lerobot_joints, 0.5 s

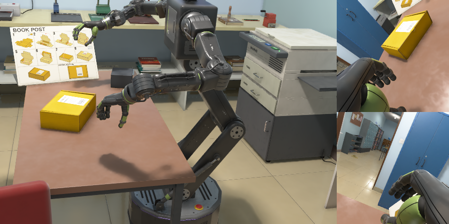R joints 68 67 -80 132 10 -50 94, 498 -169 251, 49 33 -80, 85 0 52, 39, tips 15 21 124, 21 74 125, 4 76 125, -13 76 121, -27 78 109. L joints -6 72 11 79 115 -70 -70, 410 496 137, 12 -13 -98, -65 74 -18, 53, tips 15 -13 124, 21 -81 125, 4 -81 125, -12 -82 122, -27 -83 110. Torso joints 435. Base. Camera 559 1805 762, -23 -88 -40, -97 22 8
{"right_j1.pos": 67.6, "right_j2.pos": 67.2, "right_j3.pos": -79.6, "right_j4.pos": 132.4, "right_j5.pos": 10.0, "right_j6.pos": -50.2, "right_j7.pos": 93.5, "right_grip.pos": 41, "right_thumb_x.pos": 15.4, "right_thumb_y.pos": 20.7, "right_thumb_z.pos": 124.0, "right_index_x.pos": 21.0, "right_index_y.pos": 74.4, "right_index_z.pos": 125.3, "right_middle_x.pos": 4.3, "right_middle_y.pos": 75.8, "right_middle_z.pos": 125.4, "right_ring_x.pos": -12.6, "right_ring_y.pos": 76.4, "right_ring_z.pos": 121.5, "right_little_x.pos": -27.3, "right_little_y.pos": 78.1, "right_little_z.pos": 109.3, "left_j1.pos": -6.4, "left_j2.pos": 71.7, "left_j3.pos": 10.6, "left_j4.pos": 79.4, "left_j5.pos": 115.0, "left_j6.pos": -70.0, "left_j7.pos": -70.3, "left_grip.pos": 55, "left_thumb_x.pos": 14.7, "left_thumb_y.pos": -13.0, "left_thumb_z.pos": 124.2, "left_index_x.pos": 21.2, "left_index_y.pos": -81.0, "left_index_z.pos": 125.2, "left_middle_x.pos": 3.8, "left_middle_y.pos": -81.1, "left_middle_z.pos": 125.2, "left_ring_x.pos": -12.4, "left_ring_y.pos": -81.5, "left_ring_z.pos": 121.6, "left_little_x.pos": -27.2, "left_little_y.pos": -82.9, "left_little_z.pos": 109.6, "t1.pos": 435.1, "forward.pos": 0.0, "left.pos": 0.0, "turn_left.pos": 0.0}

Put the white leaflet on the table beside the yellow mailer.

{"right_j1.pos": 79.3, "right_j2.pos": 68.0, "right_j3.pos": -78.2, "right_j4.pos": 119.6, "right_j5.pos": 33.0, "right_j6.pos": -53.1, "right_j7.pos": 91.0, "right_grip.pos": 35, "right_thumb_x.pos": 15.4, "right_thumb_y.pos": 25.5, "right_thumb_z.pos": 124.0, "right_index_x.pos": 20.9, "right_index_y.pos": 71.2, "right_index_z.pos": 125.3, "right_middle_x.pos": 4.3, "right_middle_y.pos": 72.9, "right_middle_z.pos": 125.3, "right_ring_x.pos": -12.5, "right_ring_y.pos": 73.1, "right_ring_z.pos": 121.5, "right_little_x.pos": -27.3, "right_little_y.pos": 75.2, "right_little_z.pos": 109.3, "left_j1.pos": -6.6, "left_j2.pos": 72.0, "left_j3.pos": 11.0, "left_j4.pos": 79.6, "left_j5.pos": 115.1, "left_j6.pos": -70.1, "left_j7.pos": -70.1, "left_grip.pos": 56, "left_thumb_x.pos": 14.8, "left_thumb_y.pos": -12.7, "left_thumb_z.pos": 124.2, "left_index_x.pos": 21.2, "left_index_y.pos": -81.2, "left_index_z.pos": 125.2, "left_middle_x.pos": 3.8, "left_middle_y.pos": -81.2, "left_middle_z.pos": 125.1, "left_ring_x.pos": -12.4, "left_ring_y.pos": -81.7, "left_ring_z.pos": 121.6, "left_little_x.pos": -27.2, "left_little_y.pos": -83.0, "left_little_z.pos": 109.6, "t1.pos": 432.3, "forward.pos": 0.0, "left.pos": 0.0, "turn_left.pos": 0.0}
